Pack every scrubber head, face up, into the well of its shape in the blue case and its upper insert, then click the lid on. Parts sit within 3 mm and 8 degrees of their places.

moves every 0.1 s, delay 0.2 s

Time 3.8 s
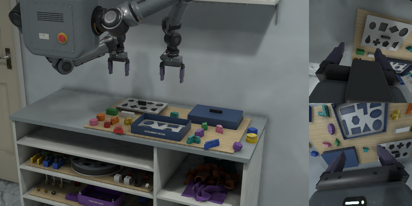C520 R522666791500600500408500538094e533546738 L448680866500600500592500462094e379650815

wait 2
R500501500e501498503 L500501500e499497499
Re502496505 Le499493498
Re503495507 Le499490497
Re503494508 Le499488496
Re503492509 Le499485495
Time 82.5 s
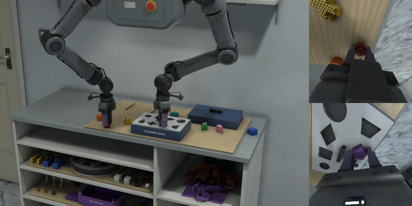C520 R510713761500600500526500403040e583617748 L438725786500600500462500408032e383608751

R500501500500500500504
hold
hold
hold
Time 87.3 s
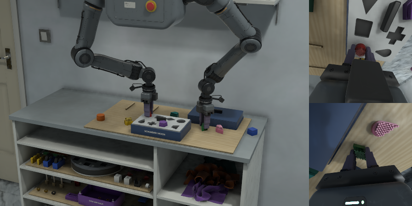C520 R565724779500600500544500410031e608602744 L492714793500600500462500408032e414626764

L500501500500500501505
L500501500500500500500
hold
hold
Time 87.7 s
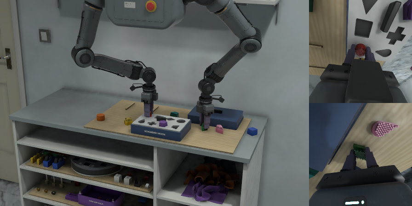C520 R565724779500600500544500410031e608602744 L492714792499600500462500408032e414626764

hold
R500499500 L500498500
R500490500 L500490500
R499479500 L499481500
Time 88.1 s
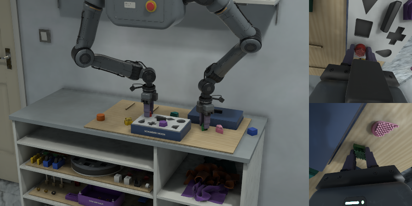C520 R565724779500600500544500410031e608602744 L492714792500600500462500408037e414626764

R496465501500505500500e514486498 L497478500500501500500
R490456501500511500500e514485497 L490480501500502500527
R480458502500520500500e506494499 L476487504500504500500
R470467501499528500500 L462496506500506500500
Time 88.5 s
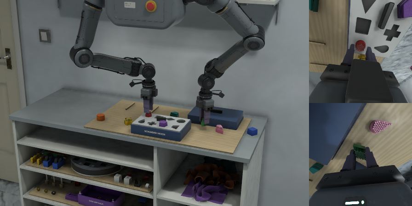C520 R564715779500600500541500409031e612599743 L491707792500600500461500408037e412626761

R460481502499533500500 L455500506500507500500
R455494503500536500500 L457501506500507500500
R453500503500537500500 L466503505500506500500
R454500503500536500500 L477507504500504500500
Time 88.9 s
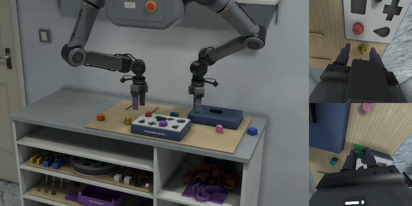C520 R549700781500600500496500400031e607603745 L475704795500600500453500412064e401621753

R458500503500535500500 L489517502
R462500502500535500500 L496525501
R468500501500531500500e471516503 L500522500
R476501502500525500500e477511502 L500514500
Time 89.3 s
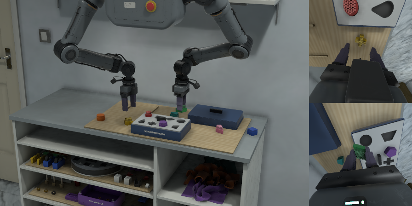C520 R530700782500600500445500417031e592614746 L466709796500600500448500414064e396619757

R485507501500516500500 L500506500
R492514500500509500500
R497517500
R500516501
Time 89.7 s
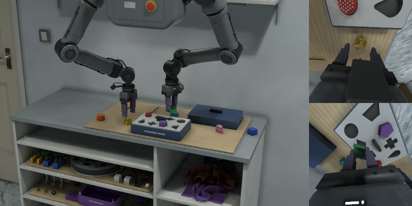C520 R520703782500600500421500439031e585617746 L466714796500600500448500414064e396619759

R500512500
R500507500
R500503500
hold
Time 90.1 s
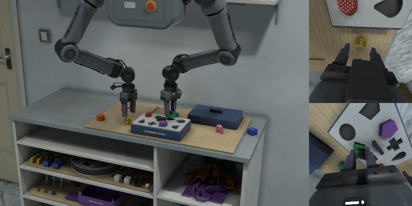C520 R520709782500600500420500441031e584618746 L466714796500600500448500414064e396619759

hold
hold
hold
hold
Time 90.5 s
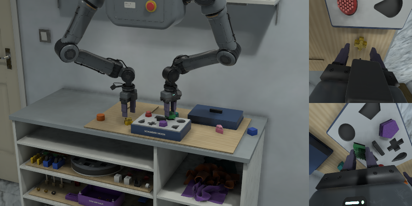C520 R520709782500600500420500440031e584618746 L466714796500600500448500414064e396619759

hold
R500502500 L499506500
R500504500499500500500 L499513500
R499503500 L499517500500499500500
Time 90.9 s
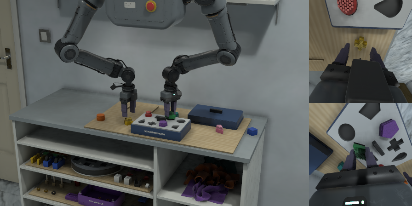C520 R520709782500600500420500440031e584618746 L466714796500600500448500414064e396619759

R499502501 L500517500
R500502500 L500514500
L500511500500500500460
R500502500 L500507500500500500460
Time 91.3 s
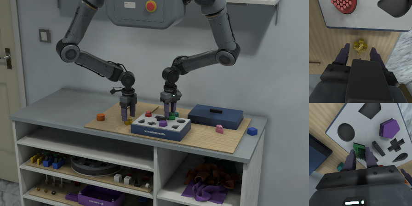C520 R520711782500600499420500440031e584618746 L465722796500600500449500414064e398620762

R500503500 L500503499500500500460
R500504500 L500501500500500500460
R500504500 L500500500500500500460
R500504500 L500500500500500500490
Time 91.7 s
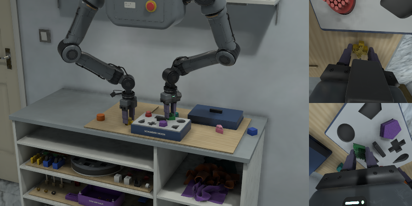C520 R520712782500600499420500440031e584618746 L466724796500600500449500414046e399620763

R500503500 L500500500500500500490
L500500500500500500490
hold
hold
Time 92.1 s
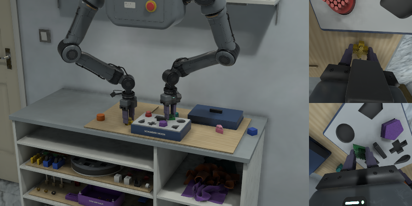C520 R520713782500600499420500440031e583618746 L466725796500600500449500414045e399620763

hold
hold
R500500500500500500510
R500500500500500500504
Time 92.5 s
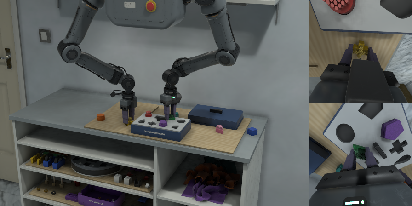C520 R520713782500600499420500440031e583618746 L466725796500600500449500414045e399620763

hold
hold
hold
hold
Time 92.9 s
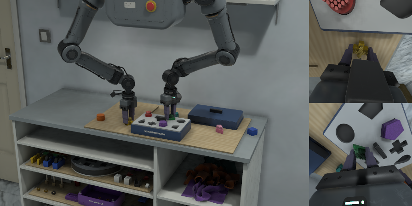C520 R520713782500600499420500440034e583618746 L466725796500600500449500414045e399620763

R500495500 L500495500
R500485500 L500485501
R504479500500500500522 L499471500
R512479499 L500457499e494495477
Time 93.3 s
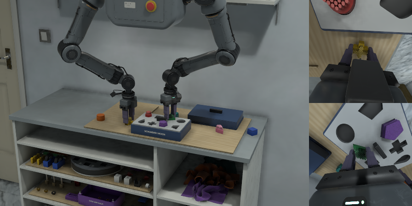C520 R520713782500600499420500440035e583618746 L466724796500600500449500414045e398620763

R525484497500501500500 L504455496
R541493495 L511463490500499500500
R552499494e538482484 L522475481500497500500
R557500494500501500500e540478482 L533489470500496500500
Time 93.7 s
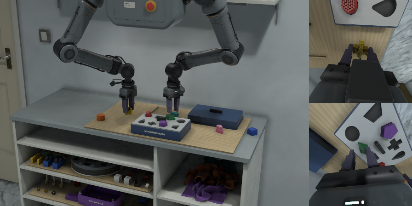C520 R526704782500600500419500441035e589616744 L466707795500600500449500414046e396618754

R559500494 L540498464500495500500
R558500494500501500500 L541500461500495500500
R558500494500502500500 L539500461499495500500
R559500494500502500500 L535500466499495500500
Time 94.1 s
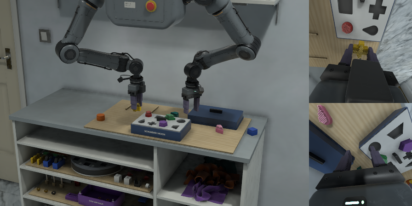C520 R550704779500600500419500442057e606608735 L479701784500600500454501411045e398620756

R559500493 L528503474
R558500494500502500500 L517510484500498500500
R557500494e518477484 L509515491
R557500494501501500500e516478487 L504517496
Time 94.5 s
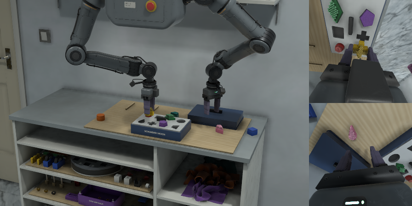C520 R576704776500600500417500444057e618597725 L494701769500600500460500408045e407624764

R559504493500501500500 L501515499
R558511493500501500500 L499510500
R553519494 L499505501
R547528495
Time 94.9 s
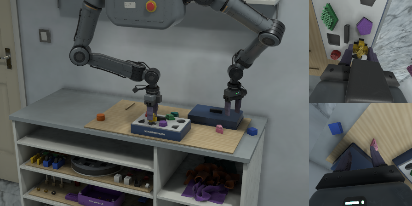C520 R605705773500600500416500446057e625588718 L497709767500600500461500408045e411625767

R535528497500501500500
R522520497
R513510498 L500500500
R505504499
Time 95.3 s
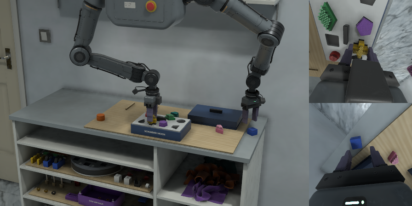C520 R624716772499600500415499447057e623592721 L497709767500600500461500408045e411625768

hold
hold
hold
hold
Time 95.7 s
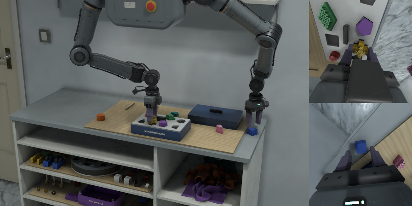C520 R626718771500600500415500447057e622592722 L497709767500600500461500408045e411625767

R499504500 L500502500
R498509499 L501504500
R498514499500501500500 L501504500
R500516500 L500502500
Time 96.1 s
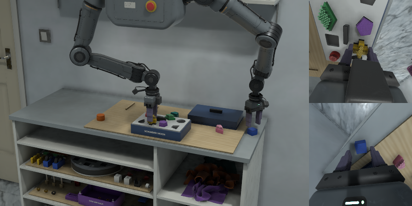C520 R626718771500600500415500447057e622592722 L497710767500600500461500408045e411626768

R500515500 L500502500
R500511500500500500460 L500502500
R500507499500500500460 L500502500
R500503500500500500460 L500503500
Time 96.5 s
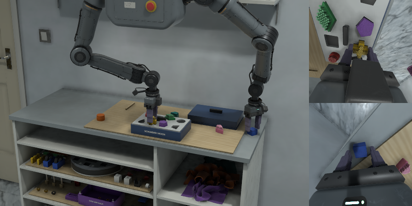C520 R626725771500600500415500447057e619597725 L497711767500600500461500408045e412626768

R500501500 L500504500
R501500500500500500460 L500504499
R500500500500500500490 L500503499
R500500500500500500490 L500503500
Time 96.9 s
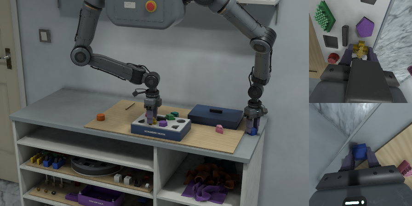C520 R626727771500600500415500447037e617598726 L497713767500600500461500408045e412626768

R500500500500500500490
hold
hold
hold
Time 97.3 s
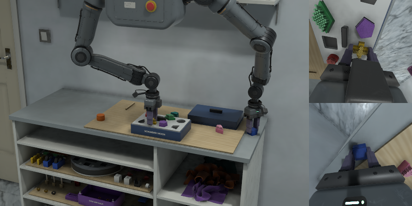C520 R626727771500600500415500447037e617598726 L497713767500600500461500408045e413626768

hold
hold
L500501500500500500510
L500501500500500500504
